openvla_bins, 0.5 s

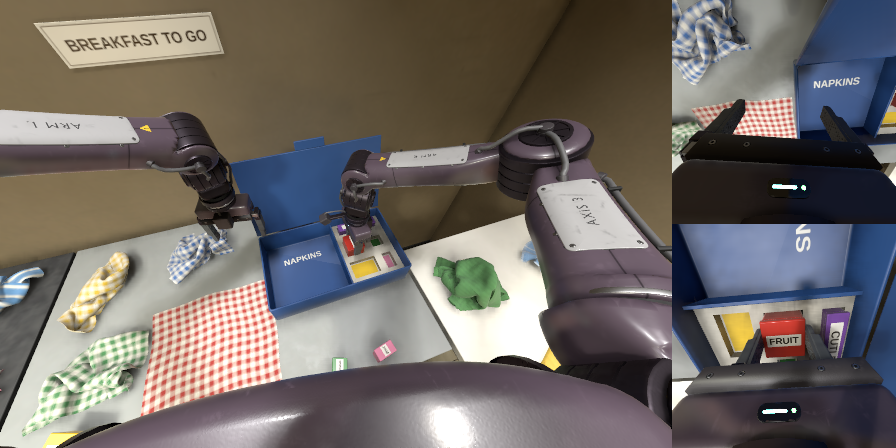R 55 60 709, 0 62 79, -32 -75 58, 56. L -254 25 596, 0 62 79, 99 -11 9, 110. Base. Head -8 52. Camera 669, 0 -61 -79

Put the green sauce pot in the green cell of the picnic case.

128 128 128 128 128 128 163 128 128 128 128 128 128 255 128 128 128 128 128
